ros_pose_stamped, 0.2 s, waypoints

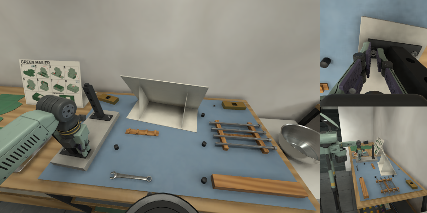R 499 340 76, 2 12 -99, -4 99 12, 11. Base. Camera 240 3 556, 75 3 -66, 3 -100 0
pose: {position: {x: 0.4991, y: 0.3404, z: 0.0755}, orientation: {x: -0.017, y: 0.998, z: 0.061, w: 0.010}}
gripper: {position: 0.0105}
base: {forward: 0.0000, left: 0.0000, turn_left: 0.000}

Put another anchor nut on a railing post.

pose: {position: {x: 0.4990, y: 0.3404, z: 0.0745}, orientation: {x: -0.017, y: 0.998, z: 0.061, w: 0.010}}
gripper: {position: 0.0207}
base: {forward: 0.0000, left: 0.0001, turn_left: 0.000}
